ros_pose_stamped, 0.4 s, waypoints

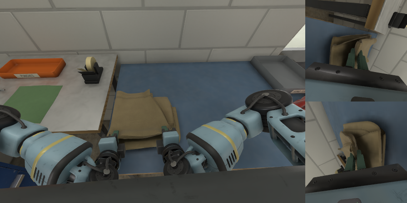R 393 -68 860, 85 5 -53, -53 -2 -85, 7. L 386 127 859, 84 4 -54, 54 2 84, 9. Base. Head -4 52. Camera 177 -5 1332, 62 -4 -79, -7 -100 0
right_pose: {position: {x: 0.3933, y: -0.0683, z: 0.8600}, orientation: {x: -0.633, y: 0.604, z: -0.330, w: 0.355}}
right_gripper: {position: 0.0069}
left_pose: {position: {x: 0.3859, y: 0.1268, z: 0.8590}, orientation: {x: 0.607, y: 0.633, z: 0.348, w: 0.332}}
left_gripper: {position: 0.0086}
base: {forward: 0.0000, left: 0.0000, turn_left: 0.000}
head: {pan: -0.067, tilt: 0.905}

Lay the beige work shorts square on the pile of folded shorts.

right_pose: {position: {x: 0.3894, y: -0.0683, z: 0.8583}, orientation: {x: -0.632, y: 0.604, z: -0.331, w: 0.355}}
right_gripper: {position: 0.0047}
left_pose: {position: {x: 0.3826, y: 0.1264, z: 0.8567}, orientation: {x: 0.606, y: 0.632, z: 0.349, w: 0.334}}
left_gripper: {position: 0.0050}
base: {forward: 0.0000, left: -0.0002, turn_left: 0.000}
head: {pan: -0.069, tilt: 0.902}
